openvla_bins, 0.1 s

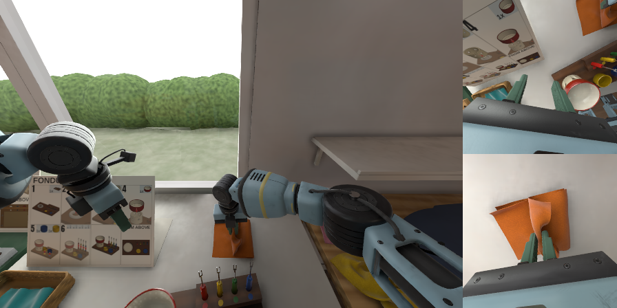R 8 288 580, 11 87 48, 99 -8 -7, 11. L -276 159 378, 0 82 57, 82 33 -47, 50. Base. Head 0 29. Camera 577, 0 -88 -48

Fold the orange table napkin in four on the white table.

127 131 130 128 125 133 14 128 128 128 128 128 128 115 128 128 128 128 128
